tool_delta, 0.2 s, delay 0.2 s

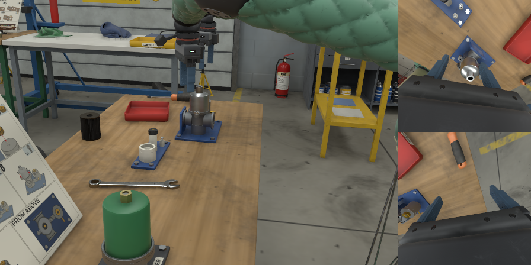R 34 306 1535, 0 100 0, 30 0 95, 110. L -29 294 1147, 0 100 0, -29 0 96, 72. Camera 467, 1 36 93, 100 -2 0

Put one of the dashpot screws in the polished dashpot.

R500501500500500500500 L555468554500500421500
